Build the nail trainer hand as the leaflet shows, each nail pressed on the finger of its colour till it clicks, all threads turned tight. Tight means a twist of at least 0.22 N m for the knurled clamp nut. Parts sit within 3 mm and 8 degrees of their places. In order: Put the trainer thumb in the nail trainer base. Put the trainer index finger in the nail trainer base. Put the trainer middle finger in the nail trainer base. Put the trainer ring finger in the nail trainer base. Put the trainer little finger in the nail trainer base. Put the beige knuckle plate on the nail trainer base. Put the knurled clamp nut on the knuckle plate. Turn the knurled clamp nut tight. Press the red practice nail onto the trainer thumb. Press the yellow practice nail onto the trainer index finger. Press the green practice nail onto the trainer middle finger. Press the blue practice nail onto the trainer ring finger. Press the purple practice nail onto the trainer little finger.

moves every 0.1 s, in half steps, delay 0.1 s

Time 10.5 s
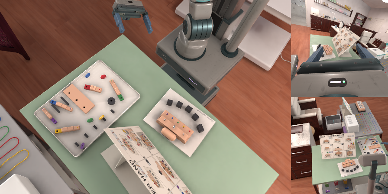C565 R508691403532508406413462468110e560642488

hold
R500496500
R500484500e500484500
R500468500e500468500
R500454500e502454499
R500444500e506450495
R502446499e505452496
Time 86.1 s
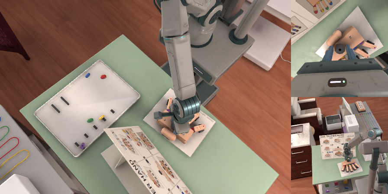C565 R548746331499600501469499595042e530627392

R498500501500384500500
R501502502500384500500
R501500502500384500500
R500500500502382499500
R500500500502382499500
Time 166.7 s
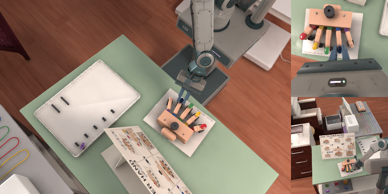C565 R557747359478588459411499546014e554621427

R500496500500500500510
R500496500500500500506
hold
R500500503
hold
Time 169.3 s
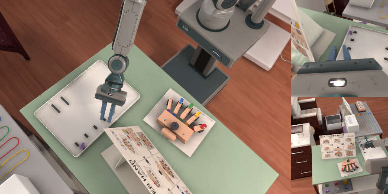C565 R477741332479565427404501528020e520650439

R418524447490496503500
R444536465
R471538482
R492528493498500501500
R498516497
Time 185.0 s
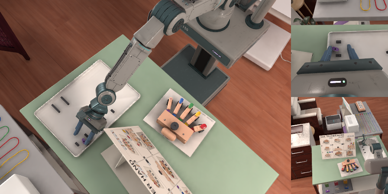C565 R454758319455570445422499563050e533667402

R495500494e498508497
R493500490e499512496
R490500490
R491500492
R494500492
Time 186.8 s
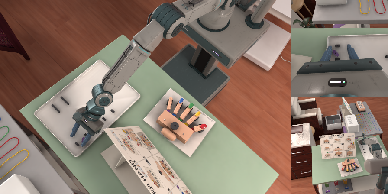C565 R451756317455570445422499563050e533671401

R512486499
hold
hold
R499500498
hold
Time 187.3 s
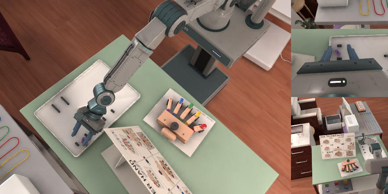C565 R452754317455570445422499563050e534667401

hold
R506502501498482501470
R508500501496464501500
R506498505491454502500
R507496502491450502500
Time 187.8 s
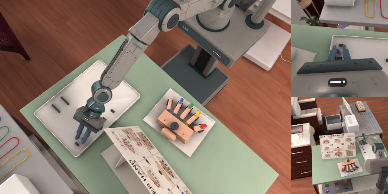C565 R454754317463569438414499550020e529668406

R509496498491448502500
R507498500491450502500
R507504502491456502500
R505508504492462503500
R503506500496476501500
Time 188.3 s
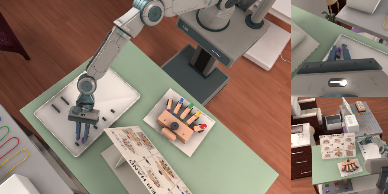C565 R456754316490564424401500512020e517679420

R500504500497490500500
R502500499
hold
hold
hold
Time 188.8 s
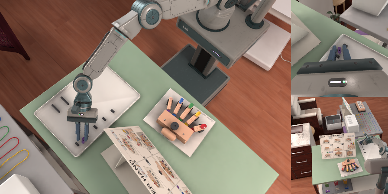C565 R456755317496563422400500505020e515685420

R503504500
R503508500500498500500
R503512500
R502512499
R502508499
hold
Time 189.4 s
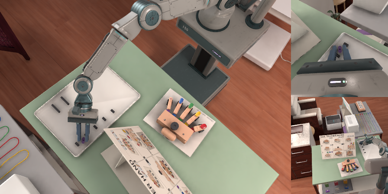C565 R457757317497563422400500504020e515686420

hold
R500504500
R500506500
R499506498
hold
hold
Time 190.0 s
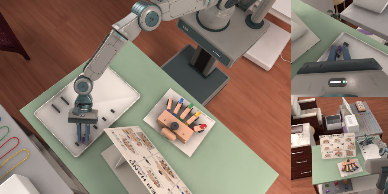C565 R456758316497563422400500504020e515687420

hold
R501500502500500500497
R500500500
hold
R500500500500500500497
R500500500
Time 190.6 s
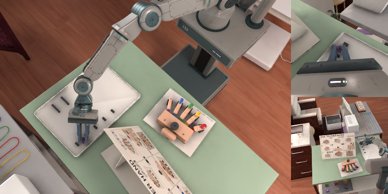C565 R456758316497563422400500504014e515687420

R498498501500500500497
hold
R500500500
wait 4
R501480502
R503460508506500501500
R514452532524504499500
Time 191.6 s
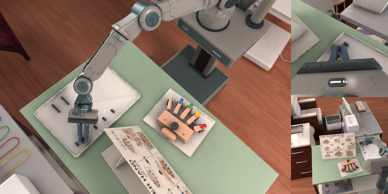C565 R457758316497563422400500504013e515686420

R527464562545506496500e530390490
R532480583556508495500e546390478
R534496592561510495500
R534506589564510492500
R532504586564510492500
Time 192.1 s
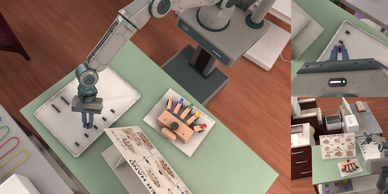C565 R462750332495585448400500509013e523663417

R532502586566510491500
R532500586564510489500
R535498584564510489500
R535498586563510488500
R537498590565510487500
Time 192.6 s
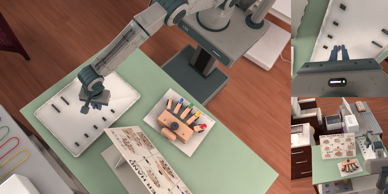C565 R470750353500600499402500518013e534660405

R538498591564510485500
R542504593559510486500
R540512590552508486500
R530524567537506490500
R516532535520502493500
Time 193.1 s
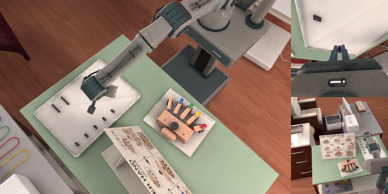C565 R479751375512588546403499526013e537667398

R507528512
R501518504
hold
R500504500
hold
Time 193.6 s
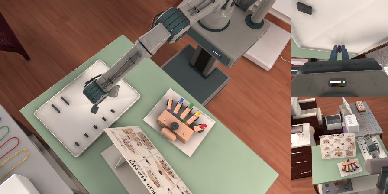C565 R481756380515583553404500527013e536671397

hold
R500508500
R500514500
R500514500
R500510500
R500506497496500501500
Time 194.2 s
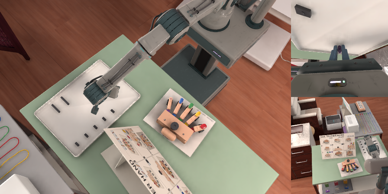C565 R481758380515583553404500526013e536673396

R498504494491500502500
R497504490482500506500
R497504490478500507500
R498502494482500506500
Re497482512
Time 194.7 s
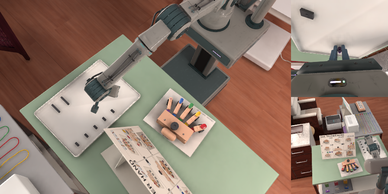C565 R480759378512588545404500526013e537667398

hold
hold
hold
R498502497487500502500
R498504494473500508500
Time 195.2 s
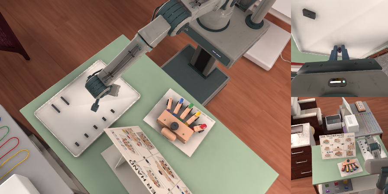C565 R480759378511590542404500526013e537665399

R498504494466500511500
R497506492466500511500
R497506492469500508500
R498504497473502508500
R498504497481502504500
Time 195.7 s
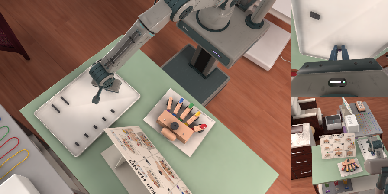C565 R480759376505598518404500526013e537652406

R499506498487500502500
hold
hold
R498502501
hold
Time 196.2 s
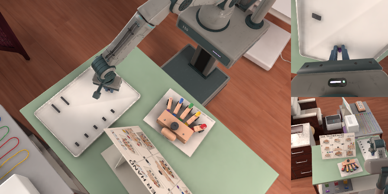C565 R480760376502600508404500527013e537648410

hold
R500500500500500500509
hold
hold
hold
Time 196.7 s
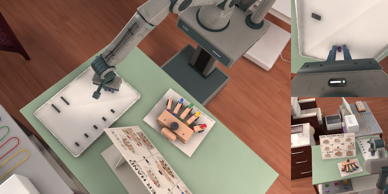C565 R480760376503600508404500527022e537649410

hold
hold
R500496500491500504500
R499490498480500507500
R498486501469498508500
R498488501464498509500
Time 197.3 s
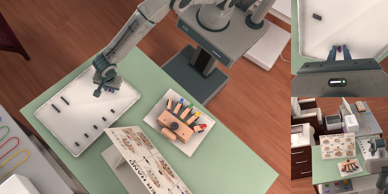C565 R480759375500600502404500527022e537646412

R498492501460498510500
R499494498458498511500
R498498501457498512500
R498498501458498511500
R498498501460498510500
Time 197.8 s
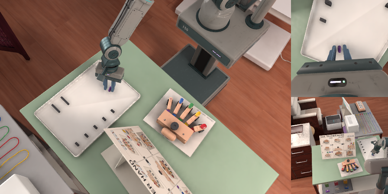C565 R480758375492595469403500525022e531638431

R500496500464498509500
R500498500478500507500
R500498500490500503500
hold
hold
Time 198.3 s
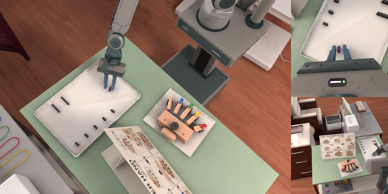C565 R480757375486584448403499524022e522641453

hold
hold
hold
R502504499
R502506499502502499500
R502508499
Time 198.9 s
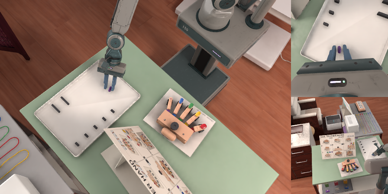C565 R480757375487584447403499524022e522642453

R500506500
R500504500
hold
hold
R500500500500500500489
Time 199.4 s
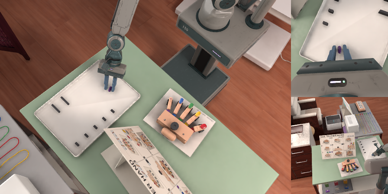C565 R480758375487584448403500525022e522642452

hold
hold
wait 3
R502476499500500500494
R506452498500500500494
R526428495500500500494e542444506
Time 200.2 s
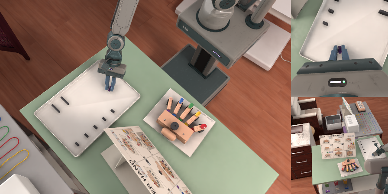C565 R480757375487584448403500525013e522641452

R554426492e552436506
R582442489500498500500
R605468484
R614490482
R617496483500500500500
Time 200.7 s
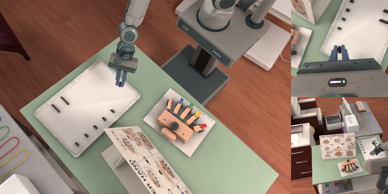C565 R495743373487584448403499524012e534627453

R617496483
R617496483
R617496483
R617498483500498500500
R612500483
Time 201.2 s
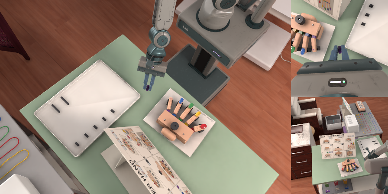C565 R524741369486584448403499524012e543620450

R604502485
R580510487
R554516492
R525518496
R507512500
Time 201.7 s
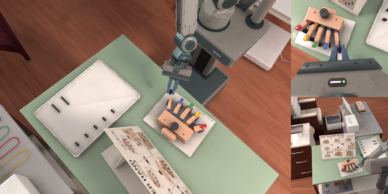C565 R547743366486584448403499523012e547619443

R500506500
R500504500
hold
hold
hold
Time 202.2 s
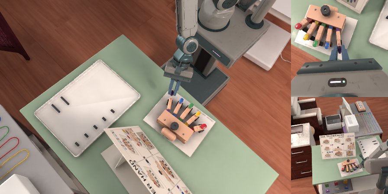C565 R548745366487584447403499523012e545620442

R499502488
R496506478
R496508471
R496506475
R498506484
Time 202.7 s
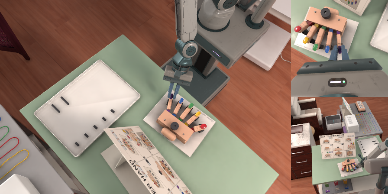C565 R547746362487584448403499523012e545621439

R500510493
R499512498
R498512501
R500512500
R500516500
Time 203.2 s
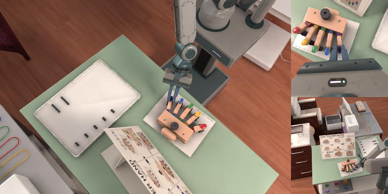C565 R547748361486584447403499523012e543624437

R500520500
R501522502
hold
hold
R500518500
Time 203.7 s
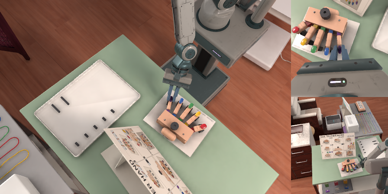C565 R547748361486583446403499523013e541625437

hold
hold
R500510500
R500502500
R500496500
R500492500
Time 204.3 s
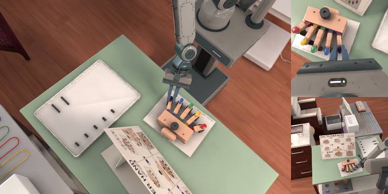C565 R547748361487584447403499523013e542625437

R502490499
hold
hold
hold
R500494500500500500510
R500496500500500500506
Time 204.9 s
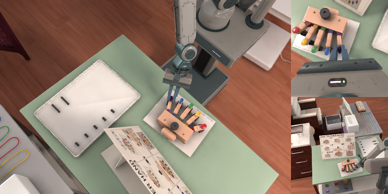C565 R547748361487584448403499524013e544623436

hold
hold
hold
hold
R501482502500500500506
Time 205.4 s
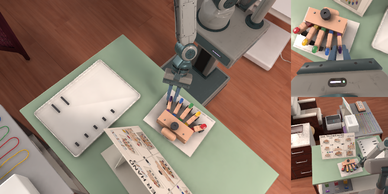C565 R547747361487584448403499523019e544623437

R501462502
R503440510
R506430518
R506426528
R508430531
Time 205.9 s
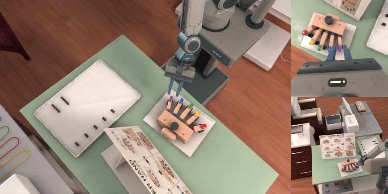C565 R547735363486584448403499524025e555614442

R508444527
R504460519
R503480510
hold
hold
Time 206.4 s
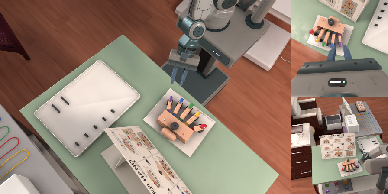C565 R549725369486585448403499524025e572605450

hold
hold
hold
hold
hold
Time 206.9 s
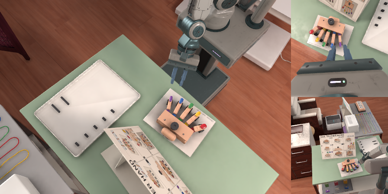C565 R549725368487585448403499524025e572605450

hold
hold
hold
hold
hold
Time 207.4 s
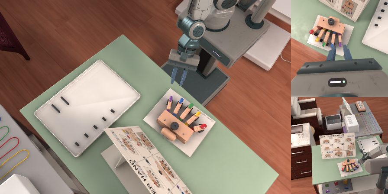C565 R549725368487585448403499524025e572605450

done
